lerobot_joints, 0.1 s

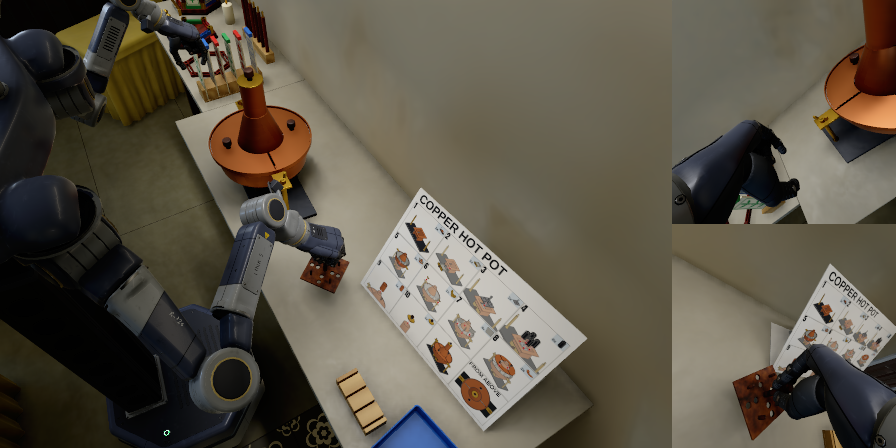R joints 54 59 -93 111 25 -83 68, 486 -188 908, 1 0 -100, 97 -23 1, 1, tips 15 36 124, 23 50 126, 6 54 125, -10 42 56, -22 42 51. L joints 91 54 -42 100 64 -99 -18, 371 505 1043, 0 0 -100, -100 0 0, 26, tips 15 -18 124, 15 -75 125, 6 -44 74, -10 -40 66, -21 -39 60. Torso joints 599. Base. Camera 287 -706 1741, 25 57 -79, 91 -41 -1
{"right_j1.pos": 54.1, "right_j2.pos": 58.7, "right_j3.pos": -93.5, "right_j4.pos": 110.6, "right_j5.pos": 24.7, "right_j6.pos": -83.5, "right_j7.pos": 68.3, "right_grip.pos": 1, "right_thumb_x.pos": 14.6, "right_thumb_y.pos": 36.0, "right_thumb_z.pos": 123.9, "right_index_x.pos": 23.4, "right_index_y.pos": 50.0, "right_index_z.pos": 125.6, "right_middle_x.pos": 5.7, "right_middle_y.pos": 53.7, "right_middle_z.pos": 124.8, "right_ring_x.pos": -9.7, "right_ring_y.pos": 42.2, "right_ring_z.pos": 56.1, "right_little_x.pos": -21.9, "right_little_y.pos": 41.6, "right_little_z.pos": 51.2, "left_j1.pos": 91.3, "left_j2.pos": 54.3, "left_j3.pos": -41.6, "left_j4.pos": 99.8, "left_j5.pos": 63.9, "left_j6.pos": -99.3, "left_j7.pos": -18.4, "left_grip.pos": 27, "left_thumb_x.pos": 15.0, "left_thumb_y.pos": -18.5, "left_thumb_z.pos": 124.1, "left_index_x.pos": 15.2, "left_index_y.pos": -74.6, "left_index_z.pos": 124.9, "left_middle_x.pos": 6.5, "left_middle_y.pos": -44.0, "left_middle_z.pos": 74.1, "left_ring_x.pos": -9.8, "left_ring_y.pos": -39.9, "left_ring_z.pos": 65.9, "left_little_x.pos": -21.0, "left_little_y.pos": -39.2, "left_little_z.pos": 59.8, "t1.pos": 599.2, "forward.pos": 0.0, "left.pos": 0.0, "turn_left.pos": 0.0}

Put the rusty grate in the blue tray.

{"right_j1.pos": 64.0, "right_j2.pos": 58.9, "right_j3.pos": -95.4, "right_j4.pos": 113.8, "right_j5.pos": 25.4, "right_j6.pos": -83.2, "right_j7.pos": 67.2, "right_grip.pos": 0, "right_thumb_x.pos": 15.9, "right_thumb_y.pos": 46.0, "right_thumb_z.pos": 120.9, "right_index_x.pos": 22.6, "right_index_y.pos": 47.4, "right_index_z.pos": 124.7, "right_middle_x.pos": 5.6, "right_middle_y.pos": 49.6, "right_middle_z.pos": 122.8, "right_ring_x.pos": -9.8, "right_ring_y.pos": 42.4, "right_ring_z.pos": 55.7, "right_little_x.pos": -21.6, "right_little_y.pos": 41.7, "right_little_z.pos": 51.2, "left_j1.pos": 91.3, "left_j2.pos": 54.2, "left_j3.pos": -41.7, "left_j4.pos": 99.8, "left_j5.pos": 63.8, "left_j6.pos": -99.2, "left_j7.pos": -18.5, "left_grip.pos": 27, "left_thumb_x.pos": 15.1, "left_thumb_y.pos": -18.1, "left_thumb_z.pos": 124.0, "left_index_x.pos": 15.0, "left_index_y.pos": -74.1, "left_index_z.pos": 125.0, "left_middle_x.pos": 6.5, "left_middle_y.pos": -43.6, "left_middle_z.pos": 73.4, "left_ring_x.pos": -9.9, "left_ring_y.pos": -39.8, "left_ring_z.pos": 65.8, "left_little_x.pos": -20.8, "left_little_y.pos": -39.3, "left_little_z.pos": 59.9, "t1.pos": 600.0, "forward.pos": 0.0, "left.pos": 0.0, "turn_left.pos": 0.0}
